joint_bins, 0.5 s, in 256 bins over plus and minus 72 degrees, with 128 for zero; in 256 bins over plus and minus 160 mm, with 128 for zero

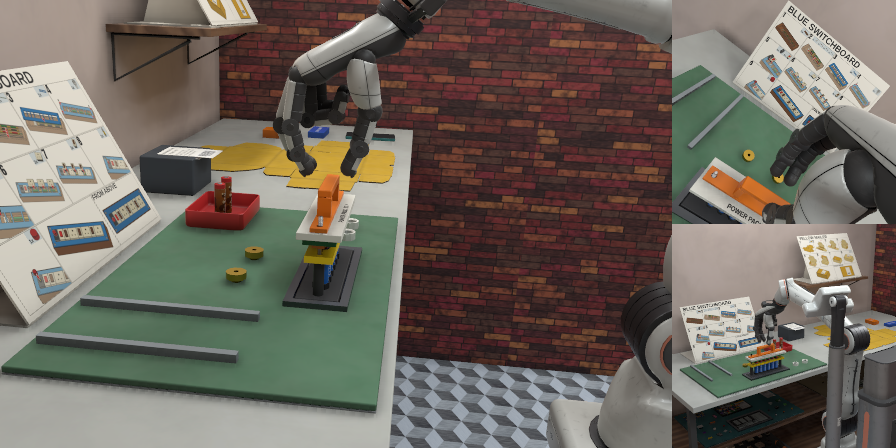R joints 1 -13 92 -20 75 -22, 546 21 175, 0 1 -100, 100 1 0, 33, tips 21 39 177, 34 93 178, 9 93 178, -14 57 91, -30 56 83. Torso joints 196. Base. Camera 439 895 368, 10 -95 -30, -99 -12 4

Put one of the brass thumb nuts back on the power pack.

121 151 103 122 131 135 60 128 128 128 128 128 128 128 128 128 128 128 129 128 128 129 128 128 128 128
